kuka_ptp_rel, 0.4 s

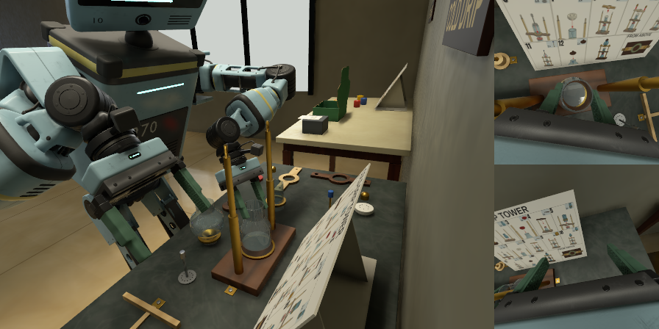R joints 61 61 -21 131 -128 91 45, 501 -335 302, 65 1 -76, 1 -100 0, 110. L joints 112 10 -107 111 -131 73 91, 457 -47 147, 48 -17 -86, -34 -94 0, 51. Torso joints 424. Base. Camera 760 -548 519, -49 78 -39, 86 50 -7

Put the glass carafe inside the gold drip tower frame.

L: PTP_REL {A1 -0.87, A2 -0.20, A3 -0.50, A4 -0.63, A5 -0.97, A6 -0.39, A7 0.10}
L: GRIP(41.0)
